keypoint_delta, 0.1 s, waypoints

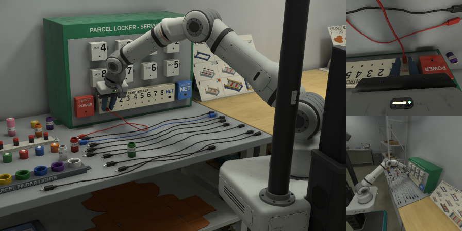R -246 535 1639, -25 88 39, -84 0 -54, 21. Base. Camera 618, 1 33 95, 100 -2 0

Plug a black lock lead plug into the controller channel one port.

R505490490504500502496500498 B501500500
